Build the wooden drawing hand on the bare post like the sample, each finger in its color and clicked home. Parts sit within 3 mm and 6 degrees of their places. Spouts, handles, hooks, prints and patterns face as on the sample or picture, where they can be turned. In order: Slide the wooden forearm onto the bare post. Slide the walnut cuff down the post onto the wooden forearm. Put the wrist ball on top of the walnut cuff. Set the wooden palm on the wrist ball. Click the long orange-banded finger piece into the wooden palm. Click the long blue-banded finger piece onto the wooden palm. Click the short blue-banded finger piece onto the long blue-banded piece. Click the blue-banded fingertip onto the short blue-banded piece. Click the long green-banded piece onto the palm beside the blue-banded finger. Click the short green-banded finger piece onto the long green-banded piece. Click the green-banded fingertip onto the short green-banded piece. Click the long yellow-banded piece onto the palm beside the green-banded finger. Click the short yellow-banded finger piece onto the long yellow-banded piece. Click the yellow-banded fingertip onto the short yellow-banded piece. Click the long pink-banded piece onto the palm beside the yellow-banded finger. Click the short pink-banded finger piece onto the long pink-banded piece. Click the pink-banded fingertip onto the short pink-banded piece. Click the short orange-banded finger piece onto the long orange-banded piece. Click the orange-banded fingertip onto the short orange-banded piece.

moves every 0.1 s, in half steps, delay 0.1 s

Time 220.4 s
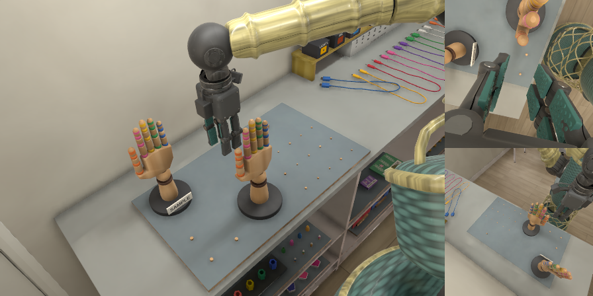C544 R484636397500600500564500423036e602577413

R455452441e453474465
R465468453
R477484470
R489494486
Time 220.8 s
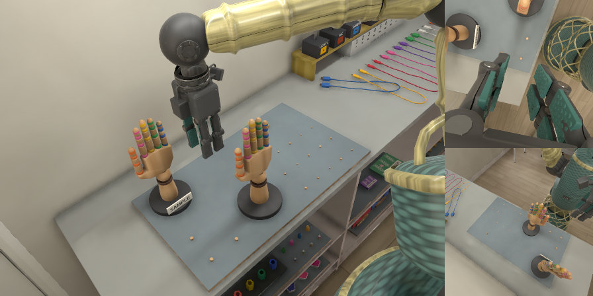C544 R476629387500600500564500423036e594572406

hold
hold
hold
hold
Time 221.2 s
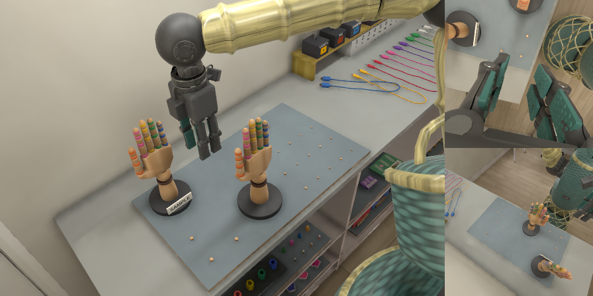C544 R476629386500600500564500423036e593572406

hold
hold
hold
hold
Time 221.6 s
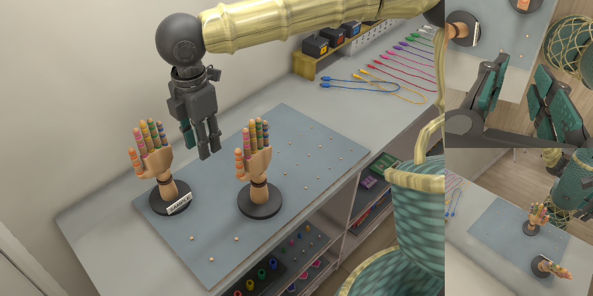C544 R476629386500600500564500423036e593572406

hold
hold
hold
hold
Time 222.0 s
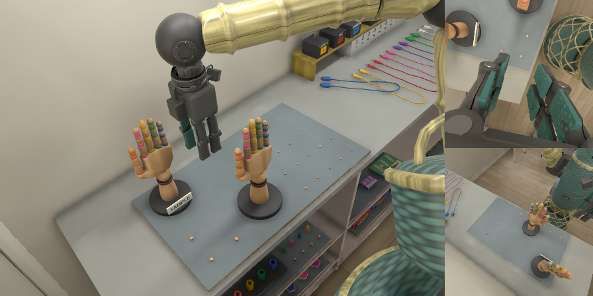C544 R476629386500600500564500423036e593572406

done
